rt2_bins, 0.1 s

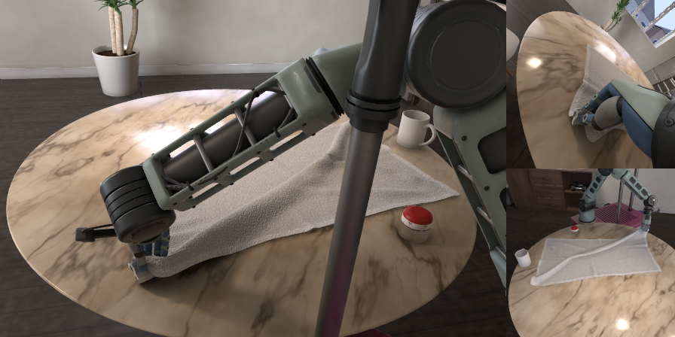R 107 562 808, 0 -1 -100, 76 65 0, 1, tips 13 29 105, 18 43 106, 4 42 107, -11 38 102, -23 40 92. Camera -310 122 1337, 75 43 -50, 52 -85 5

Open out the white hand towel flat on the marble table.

0 125 125 119 128 128 128 255 128 128 128 128 128 128 128 128 128 128 128 128 128 128 128
